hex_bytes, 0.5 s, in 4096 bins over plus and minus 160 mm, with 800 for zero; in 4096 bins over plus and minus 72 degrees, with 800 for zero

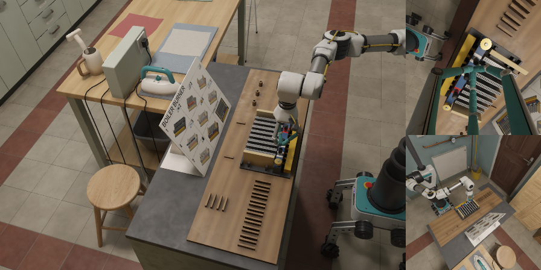R 222 1080 911, 0 100 1, -95 0 31, 0, tips 0 -6 199, 3 3 200, -6 2 200. Base. Camera 1202, -6 74 67, 100 7 0

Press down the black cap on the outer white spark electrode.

85B7F781C8077FF800FFF800800800800800800800800800800800800
